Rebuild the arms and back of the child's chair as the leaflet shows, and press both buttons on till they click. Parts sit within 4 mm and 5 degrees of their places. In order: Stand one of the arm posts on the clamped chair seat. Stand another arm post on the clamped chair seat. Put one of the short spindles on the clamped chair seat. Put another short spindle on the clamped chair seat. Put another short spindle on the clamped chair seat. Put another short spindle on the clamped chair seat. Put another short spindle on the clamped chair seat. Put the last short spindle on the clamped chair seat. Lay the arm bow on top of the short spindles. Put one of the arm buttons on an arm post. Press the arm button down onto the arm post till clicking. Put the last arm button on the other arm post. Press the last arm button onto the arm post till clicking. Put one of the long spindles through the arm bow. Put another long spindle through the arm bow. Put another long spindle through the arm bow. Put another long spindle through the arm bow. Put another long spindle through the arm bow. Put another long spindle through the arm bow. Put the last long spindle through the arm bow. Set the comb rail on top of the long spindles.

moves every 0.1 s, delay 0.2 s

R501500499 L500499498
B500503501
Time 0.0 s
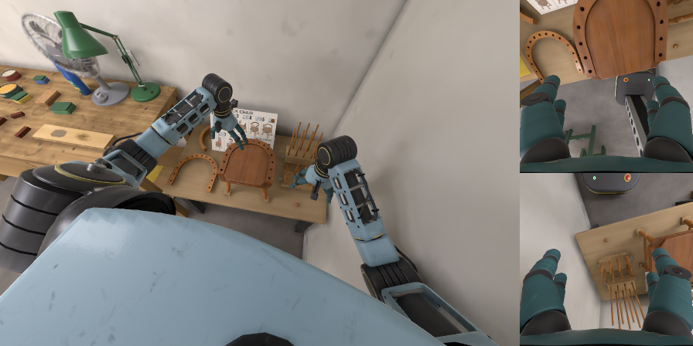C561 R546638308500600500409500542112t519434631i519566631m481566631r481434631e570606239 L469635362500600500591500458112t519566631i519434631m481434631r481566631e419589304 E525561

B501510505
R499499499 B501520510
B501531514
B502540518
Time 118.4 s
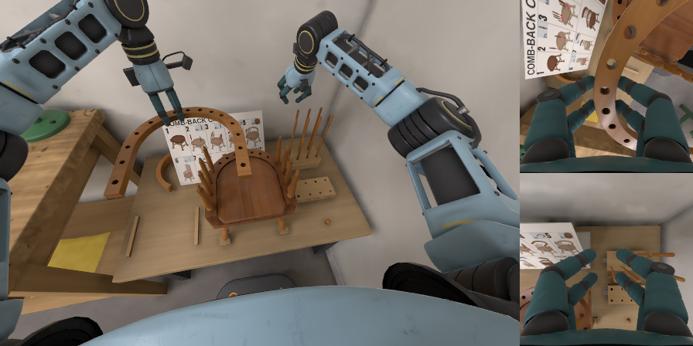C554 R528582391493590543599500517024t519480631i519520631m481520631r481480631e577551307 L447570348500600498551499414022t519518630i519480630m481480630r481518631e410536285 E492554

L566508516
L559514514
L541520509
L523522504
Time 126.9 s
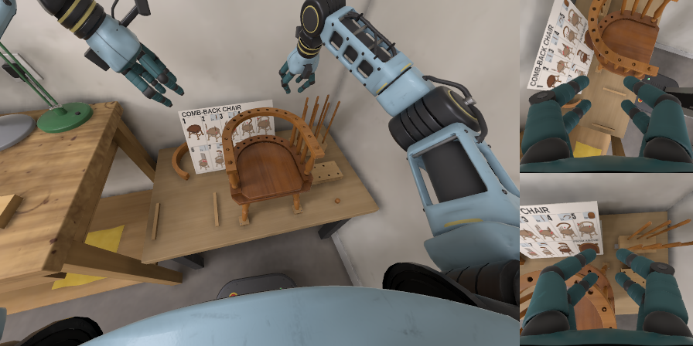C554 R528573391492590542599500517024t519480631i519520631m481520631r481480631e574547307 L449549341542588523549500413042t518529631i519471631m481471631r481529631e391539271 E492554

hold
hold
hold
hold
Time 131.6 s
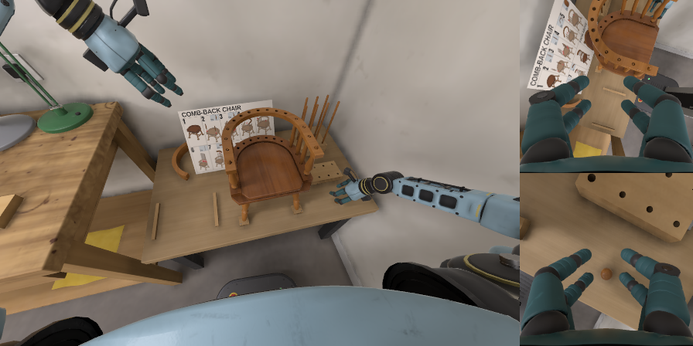C554 R585663339471590533576500565036t519474631i519526631m481526631r481474631e620566265 L449549341542588523549500413042t518529631i519471631m481471631r481529631e391540272 E492554

R500518499e494509508
R500515499
hold
R500504499
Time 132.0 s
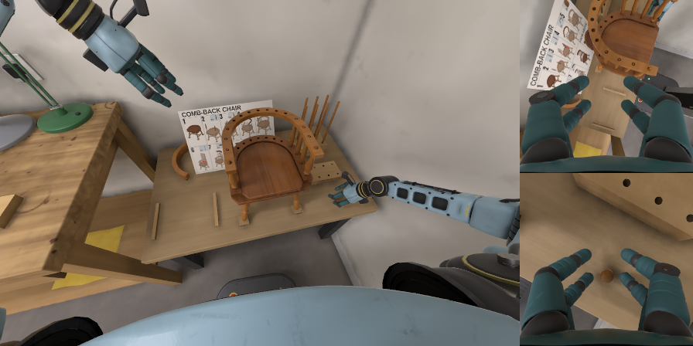C554 R585669338471590532575500566036t519474631i519526631m481526631r481474631e619568266 L449549341542588523549500413042t518529631i519471631m481471631r481529631e391540272 E492554

hold
Rt500505500i500495500m500494500r500506500
hold
Rt500505500i500495500
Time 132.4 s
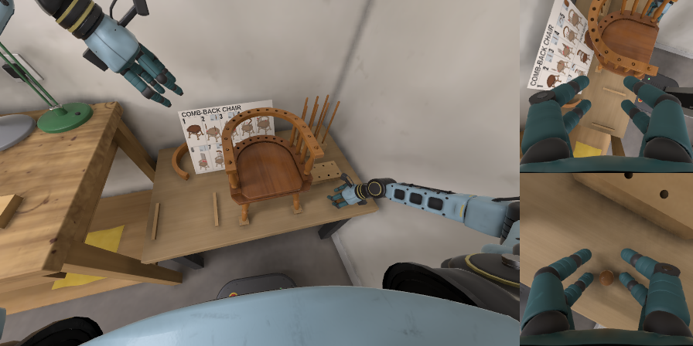C554 R585671339471590533575500566036t519474631i519526631m481526631r481474631e618569267 L449549341542588523549500413042t518529631i519471631m481471631r481529631e391539272 E492554

Rt500505500i500495500m500494500r500506500
Rt500505500i500495500m500494500r500506500
Rt500505500i500495500m500494500
Rt500505500i500495500m500497500
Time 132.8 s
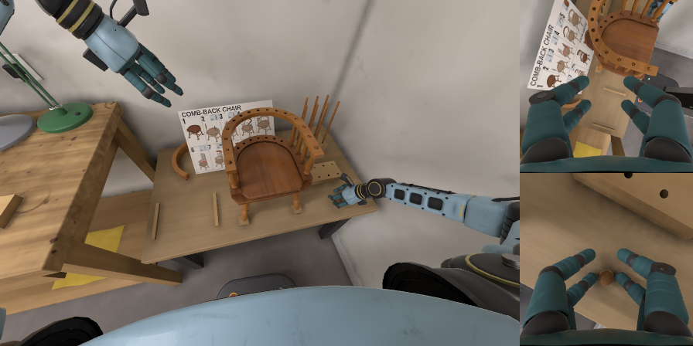C554 R585671339471590533575500566023t519481631i519520631m481519631r481481631e618569267 L449549341542588523549500413042t518529631i519471631m481471631r481529631e391539272 E492554

Rt500505500i500495500m500499499r500500499
Rt500505500i500495500
Rt500505500i500495500
Rt500505500i500495500r500501500
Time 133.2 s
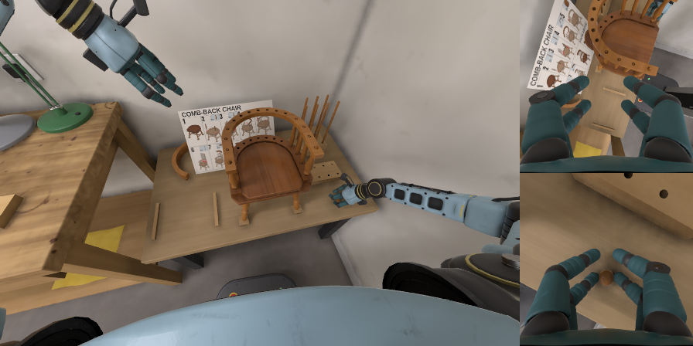C554 R586671339471590533575500566011t519487631i519514631m481518632r481482632e618569267 L449549341542588523549500413042t518529631i519471631m481471631r481529631e391539272 E492554

Rt500505500i500495500r500501500
Rt500505500i500495500r500501500
Rt500504500i500495500r500501500
Rt500502499i500496498m500495499r500505499
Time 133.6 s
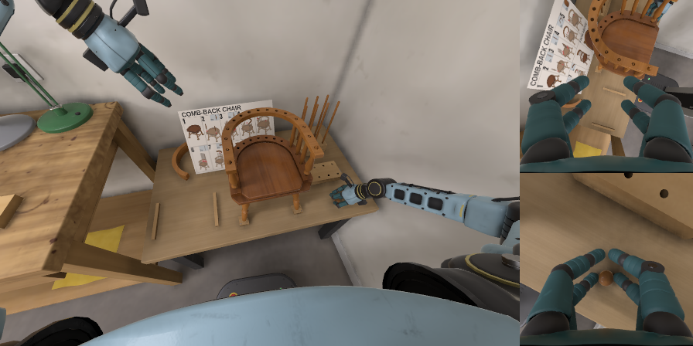C554 R585671339471590533575500566000t519493631i519509631m481518631r481481631e618569267 L449549341542588523549500413042t518529631i519471631m481471631r481529631e391539272 E492554

Rt500504497i500493496m500491497r500509497
R500498499t500501498i500496497m500495498r500506498
R500491499
R500484499m500496499
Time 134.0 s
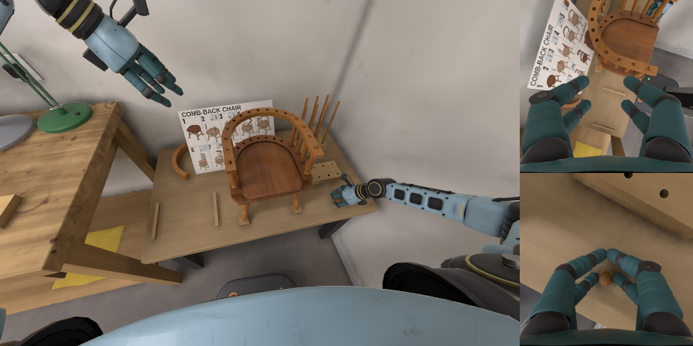C554 R585671339471590533575500566000t519494630i519507631m481516631r481482631e618569267 L449549341542588523549500413042t518529631i519471631m481471631r481529631e391539272 E492554

R499479499
R499479499i500497499
R499484500
hold
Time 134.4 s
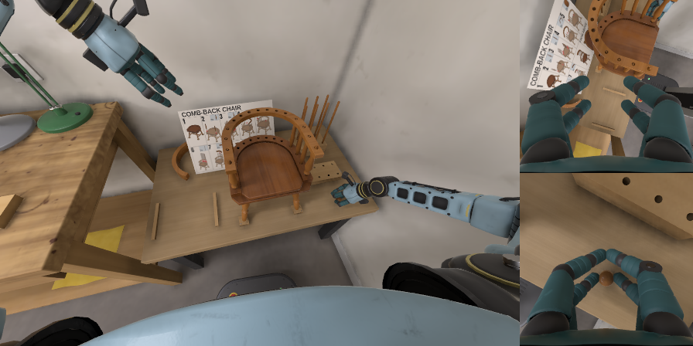C554 R586667338471590533575500566000t519493630i519507630m481517631r481483631e620566265 L449549341542588523549500413042t518529631i519471631m481471631r481529631e391539272 E492554

hold
hold
hold
hold
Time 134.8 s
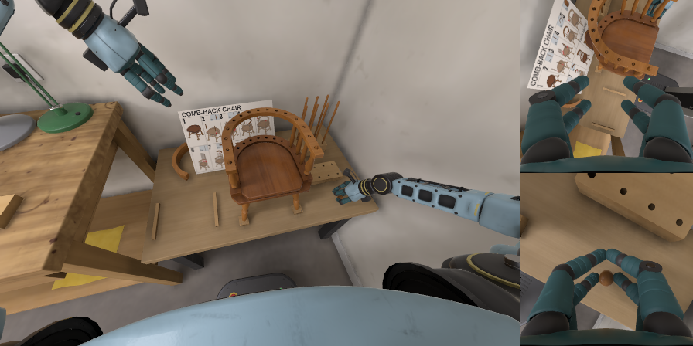C554 R586664339471590533575500566000t519493630i519507630m481517631r481483631e620565265 L449549341542588523549500413042t518529631i519471631m481471631r481529631e391539272 E492554

R500498499
R500489499
R499477499
R499460499
R499446499
R499435499
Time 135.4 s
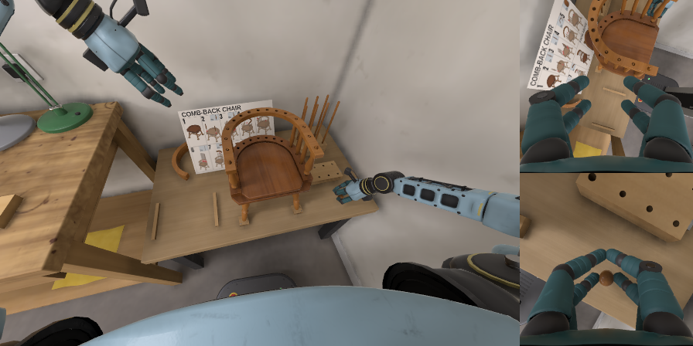C554 R586660339471590533575500566000t519493630i519507630m481517631r481483631e622561263 L449549341542588523549500413042t518529631i519471631m481471631r481529631e391539272 E492554

R497429499
R494427499
R491427499
R487428499
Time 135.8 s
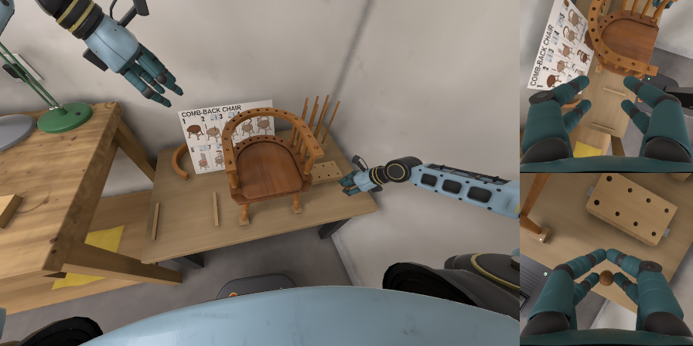C554 R585639339472590533575500566000t519493630i519507630m481517631r481483631e625551257 L449549341542588523549500413042t518529631i519471631m481471631r481529631e391539272 E492554

R482429499
R476431499
R470433498
R463437498
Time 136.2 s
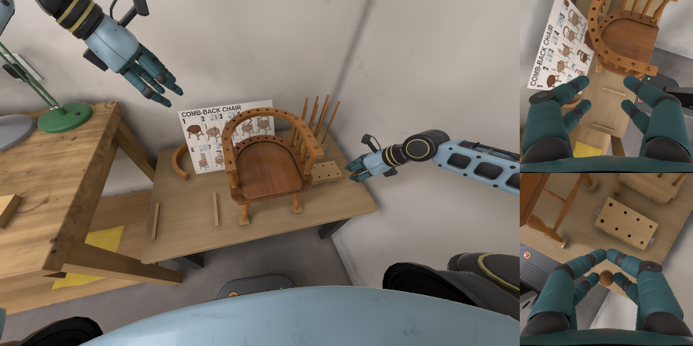C554 R581616339472590533575499566000t519493630i519507630m481517631r481483631e626545252 L449549341542588523549500413042t518529631i519471631m481471631r481529631e391539272 E492554

R457440498
R451445498
R447449498
R443453498
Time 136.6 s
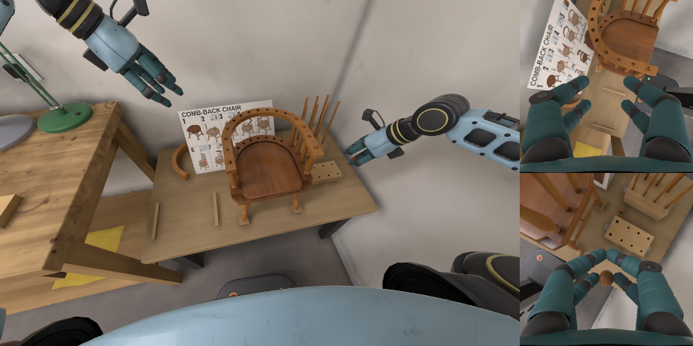C554 R569596338472590533575500566000t519493630i519507630m481517631r481483631e625547256 L449549341542588523549500413042t518529631i519471631m481471631r481529631e391539272 E492554

R442456498e479517554
R442462498500500500500
R446470498
R460488497
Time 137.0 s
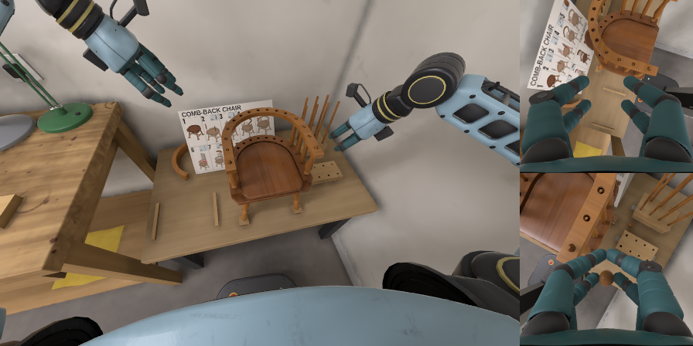C554 R551580338471590533575500566000t519493630i519507630m481517631r481483631e619552272 L449549341542588523549500413042t518529631i519471631m481471631r481529631e391539272 E492554

R477504498
R491510498
hold
hold
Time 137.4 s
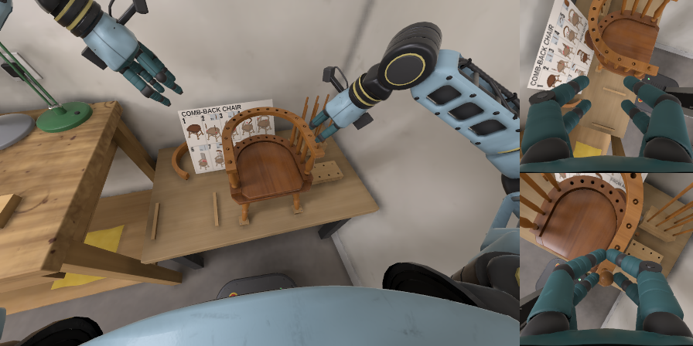C554 R539576338472590533575500566000t519493630i519507630m481517631r481483631e614554280 L449548341542588523549500413042t518529631i519471631m481471631r481529631e392539272 E492554

hold
hold
hold
hold
R500500498
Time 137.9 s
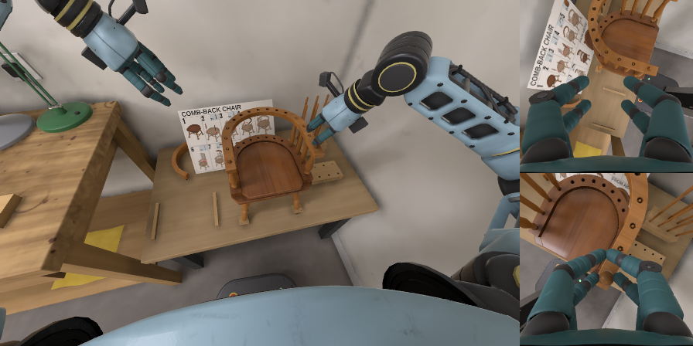C554 R538578338471590533575500566000t519493630i519507630m481517631r481483631e614554280 L449548341542588523549500413042t518529631i519471631m481471631r481529631e392539272 E492554

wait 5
R500500499
R500502500
R500504501
R499505501
R499506501
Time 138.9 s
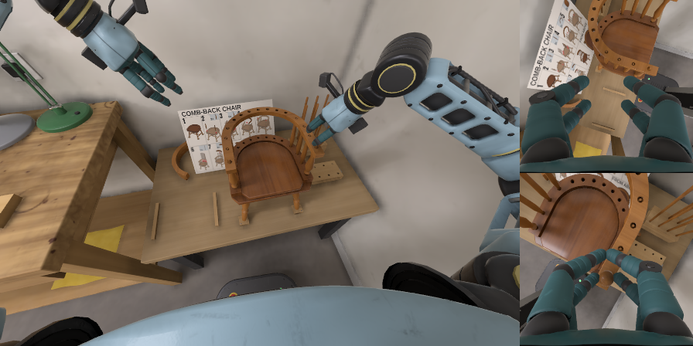C554 R538578338471590533575500566000t519493630i519507630m481517631r481483631e614554280 L449548341542588523549500413042t518529631i519471631m481471631r481529631e392539272 E492554

R499506500
R500507499
R500506499
R500506499
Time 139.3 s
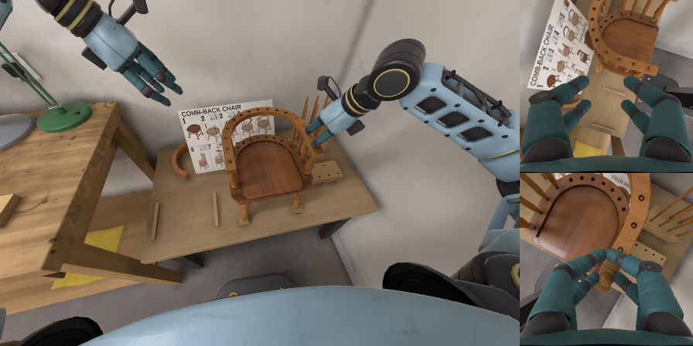C554 R538581338471590533575500566000t519493630i519507630m481517631r481483631e614555280 L449548341542588523549500413042t518529631i519471631m481471631r481529631e392539272 E492554

hold
hold
hold
hold
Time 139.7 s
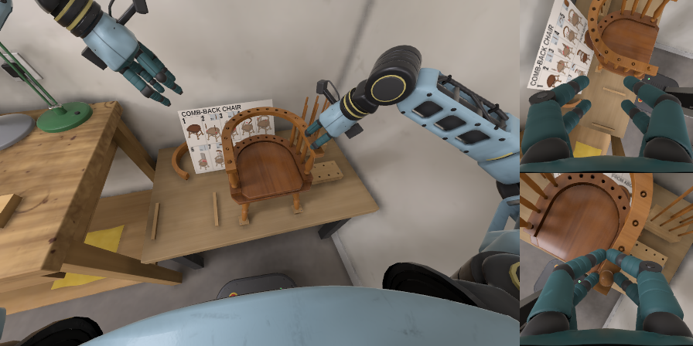C554 R538582338471590533575500566000t519493630i519507630m481517631r481483631e615555280 L449548341542588523549500413042t518529631i519471631m481471631r481529631e392539272 E492554

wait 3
Rt500497500i500502500m500498499r500502499
Rt500490501i500510501m500502500r500498500
Rt500485501i500515501m500506500r500495500
Rt500487501i500514501m500506500r500494500
Rt500492500
